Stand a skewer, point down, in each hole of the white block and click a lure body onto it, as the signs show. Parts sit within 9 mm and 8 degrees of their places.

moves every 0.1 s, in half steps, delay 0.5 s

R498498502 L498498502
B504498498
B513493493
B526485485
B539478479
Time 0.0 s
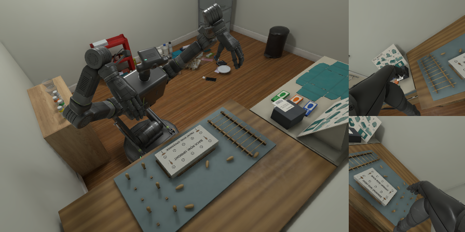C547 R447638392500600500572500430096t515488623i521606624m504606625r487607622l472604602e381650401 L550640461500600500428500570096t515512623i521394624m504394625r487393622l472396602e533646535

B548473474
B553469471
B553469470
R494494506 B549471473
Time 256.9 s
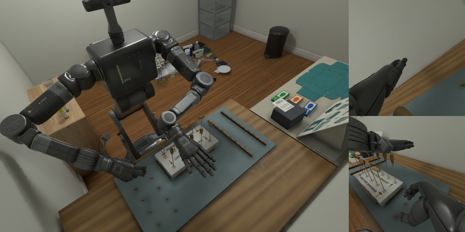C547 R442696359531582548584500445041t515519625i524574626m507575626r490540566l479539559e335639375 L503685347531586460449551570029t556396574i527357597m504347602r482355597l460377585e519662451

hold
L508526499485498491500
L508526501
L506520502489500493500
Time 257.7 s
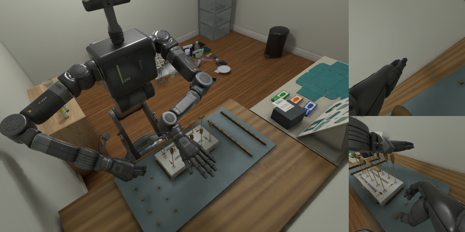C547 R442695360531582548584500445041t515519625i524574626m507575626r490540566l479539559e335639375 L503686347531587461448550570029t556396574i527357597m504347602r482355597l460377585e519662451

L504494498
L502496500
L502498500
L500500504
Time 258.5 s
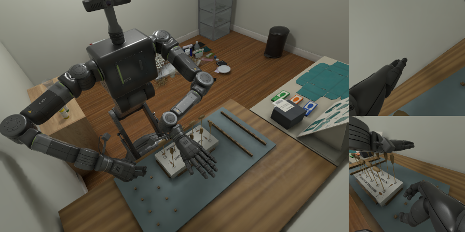C547 R442696359531582548584500445041t515519625i524574626m507575626r490540566l479539559e335639375 L504686346531586461449550570029t556396574i527357597m504347602r482355597l460377585e519661450

L497492510
L498486506500500500500
L498480504
L513482509
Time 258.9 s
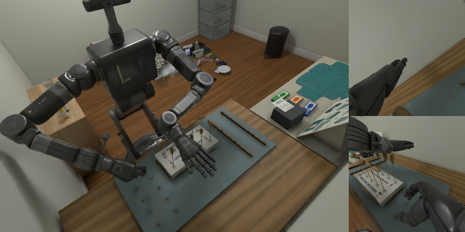C547 R442696359531582548584500445041t515519625i524574626m507575626r490540566l479539559e335639375 L503686348531587461449550570029t556396574i527357597m504347602r482355597l460377585e520661451

L536488523496500500500
L557496534496500502500e543498541
L563498539e546498547
L550502530498500502500e533498538
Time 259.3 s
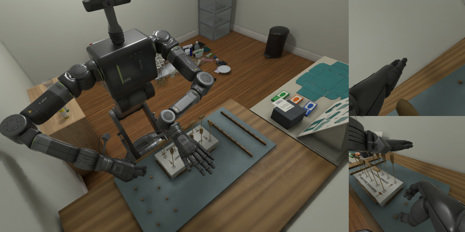C547 R442696359531582548584500445041t515519625i524574626m507575626r490540566l479539559e335639375 L502684349531587461449550570029t556396574i527357597m504347602r482355597l460377585e520661451

L525510516
L504512506
L498512502
L500508502498500498500
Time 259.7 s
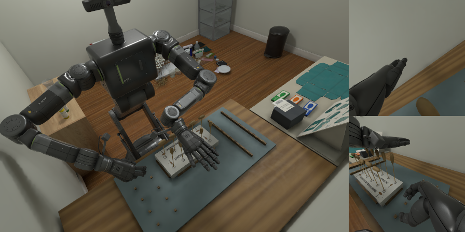C547 R442696359531582548584500445041t515519625i524574626m507575626r490540566l479539559e335639375 L510683353530586460448551569029t556396574i527357597m504347602r482355597l460377585e527660458

L502510504
L506518504494498496500
L508530501492498495500
L508536499490498495500
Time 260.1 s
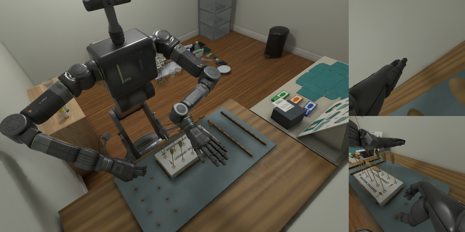C547 R442696359531582548584500445041t515519625i524574626m507575626r490540566l479539559e335639375 L515685356530586459448551569029t556396574i527357597m504347602r482355597l460377585e529662461

hold
hold
hold
L510532501487498491500
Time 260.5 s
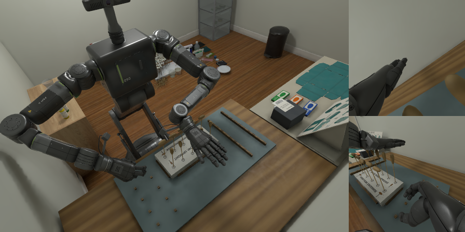C547 R442695360531582548584500445041t515519625i524574626m507575626r490540566l479539559e335639375 L515685356530586458448552568029t556396574i527357597m504347602r482355597l460377585e529662461

hold
L508530501
L508528499
L504518502490498495500
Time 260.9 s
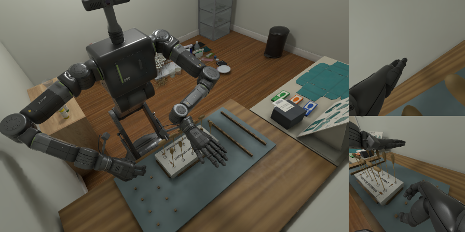C547 R442696360531582548584500445041t515519625i524574626m507575626r490540566l479539559e335639375 L515685356529587459448550569029t556396574i527357597m504347602r482355597l460377585e529662461

L502506502494500496500
L502494502494500496500
L502486502
L500478504494500496500
L502478506e506488500
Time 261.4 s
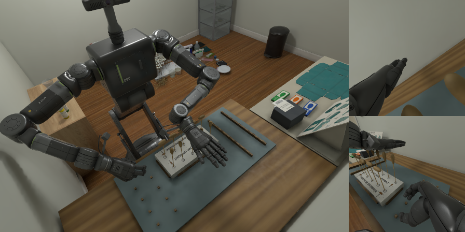C547 R442696360531582548584500445041t515519625i524574626m507575626r490540566l479539559e335639375 L514686356529587461448549570029t556396574i527357597m504347602r482355597l460377585e529662461

L521484516e519488515
L542494531500500498500e528492532
L555500540502500500500e533496544
L551502538502500500500e529496542
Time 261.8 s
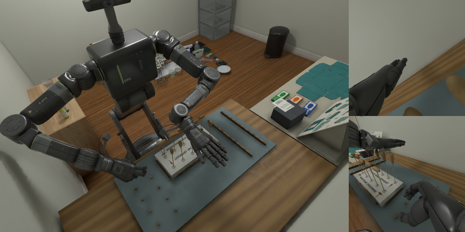C547 R442696359531582548584500445041t515519625i524574626m507575626r490540566l479539559e335639375 L515684356530587460448550569029t556396574i527357597m504347602r482355597l460377585e529662461

L532508526
L513512511
L500512504
L500510502
